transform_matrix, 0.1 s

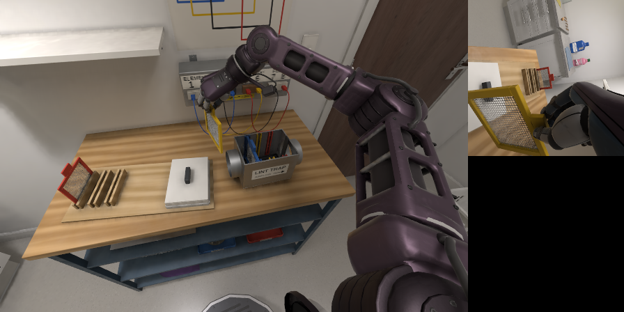R 567 -124 291, 49 10 -86, -17 98 1, 2, tips 14 34 104, 18 49 105, 4 48 104, -8 34 56, -17 33 50. Base. Camera 127 -29 571, 64 -23 -73, -34 -94 0
matrix: -0.852 -0.174 0.494 0.567 -0.144 0.985 0.098 -0.124 -0.503 0.013 -0.864 0.291; gripper: 0.002; thumb: 0.014 0.034 0.104; index: 0.018 0.049 0.105; middle: 0.004 0.048 0.104; ring: -0.008 0.034 0.056; little: -0.017 0.033 0.050
base: 0.000 0.000 0.000

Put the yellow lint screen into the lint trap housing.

matrix: -0.852 -0.174 0.494 0.567 -0.144 0.985 0.099 -0.125 -0.503 0.013 -0.864 0.291; gripper: 0.000; thumb: 0.014 0.050 0.097; index: 0.018 0.042 0.102; middle: 0.004 0.041 0.101; ring: -0.008 0.034 0.055; little: -0.018 0.033 0.050
base: -0.007 -0.033 -0.098
